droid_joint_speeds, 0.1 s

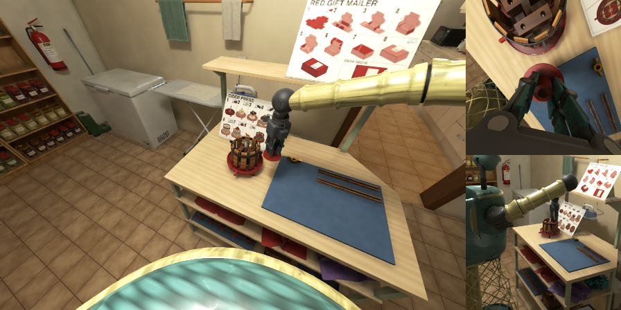R joints 118 20 59 102 114 67 33, 702 40 222, -1 -1 -100, 61 -79 0, 27. Torso joints 710. Base. Camera 128 27 712, 68 25 -70, 34 -94 0

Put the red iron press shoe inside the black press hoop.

[-0.07, -0.38, 0.14, -0.48, 0.17, 0.14, -0.03, 1.00, 0.000, 0.000, 0.000, 0.00]
